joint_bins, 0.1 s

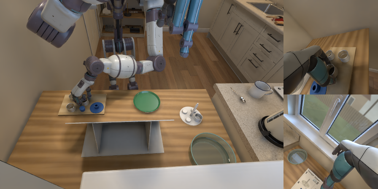R joints 100 14 -45 88 45 -113 47, 766 5 602, 0 0 -100, 100 0 0, 83, tips 21 -14 152, 22 125 154, 9 55 93. L joints 45 3 -68 105 20 -77 19, 441 -314 38, 0 1 -100, -54 84 1, 25, tips 21 -26 153, 23 -88 155, 8 -54 92. Torso joints 539. Base. Camera 1060 -165 761, -61 23 -76, 28 96 6

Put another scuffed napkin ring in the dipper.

128 128 128 128 128 128 128 179 128 128 128 128 128 128 128 128 128 128 128 128 128 128 128 128 17 128 125 128 129 132 127 128 128 128 128 128 128 128
